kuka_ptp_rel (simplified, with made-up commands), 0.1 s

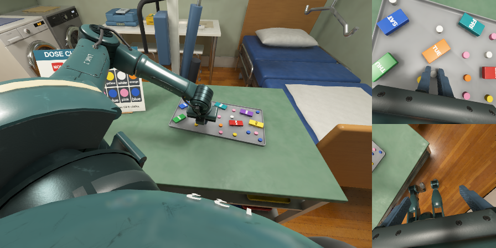R joints 134 45 -104 109 -56 97 -118, 375 -180 345, 0 0 -100, 0 -100 0, 110. L joints 95 61 -123 112 -128 62 96, 469 334 20, 37 20 -91, 49 -87 1, 15. Torso joints 371. Base. Head 45 47. Camera 86 56 499, 48 48 -73, 71 -71 0

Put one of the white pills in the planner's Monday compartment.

R: PTP_REL {A1 0.02, A2 0.03, A3 0.01, A4 0.05, A5 0.01, A6 0.00, A7 0.02}
L: PTP_REL {A1 1.19, A2 0.68, A3 0.55, A4 0.90, A5 1.14, A6 1.14, A7 -0.95}
L: GRIP(10.0)
